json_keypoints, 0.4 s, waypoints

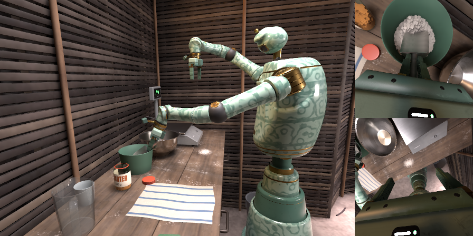R 501 -173 475, 0 0 -100, -26 -97 0, 110. L 696 217 115, 44 9 -89, 27 -96 3, 18. Camera 294 1183 463, 24 -95 -18, -97 -24 -4
{"right": {"points": [500.7, -173.0, 594.7, 517.7, -110.1, 474.7, 484.2, -235.7, 474.6]}, "left": {"points": [642.8, 205.9, 221.7, 701.3, 198.7, 115.5, 691.1, 235.3, 114.2]}}

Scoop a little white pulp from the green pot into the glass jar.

{"right": {"points": [500.9, -172.8, 594.6, 517.9, -109.9, 474.7, 484.4, -235.5, 474.6]}, "left": {"points": [638.8, 192.3, 220.1, 695.8, 209.8, 115.5, 693.4, 230.0, 119.6]}}
